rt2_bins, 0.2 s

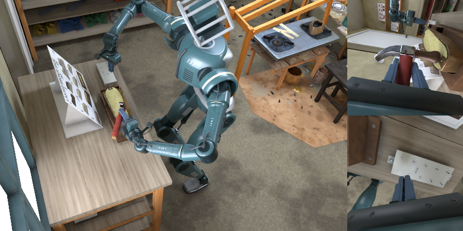R 413 -323 86, 4 0 -100, 51 -86 2, 2. L 482 80 171, 16 -98 6, 8 -5 -100, 30. Base. Camera 763 1140 1476, -30 -57 -77, -91 40 7

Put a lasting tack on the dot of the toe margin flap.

0 137 156 149 128 133 126 254 128 128 121 130 127 130 254 128 128 128
